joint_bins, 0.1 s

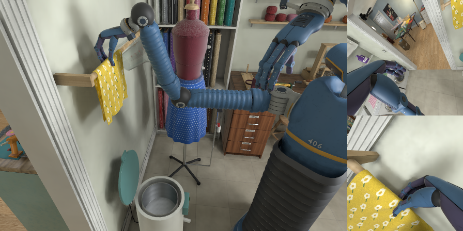R joints 87 43 -17 81 9 -111 22, 751 -678 1459, 22 -22 -95, 67 -68 31, 23, tips 15 18 145, 23 56 144, 6 56 144, -10 56 138. L joints 143 19 -87 92 104 -97 74, 531 -82 1536, 0 0 -100, -100 0 0, 116, tips 15 27 139, 23 -111 142, 6 -111 142, -11 -111 137. Torso joints 369. Camera 1048 139 1755, -51 -64 -57, -79 62 0

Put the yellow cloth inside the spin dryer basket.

129 128 128 128 128 128 128 16 128 128 128 128 128 128 128 128 128 128 128 128 128 128 128 128 128 128 128 255 128 128 128 128 128 128 128 128 128 128 128 128 128
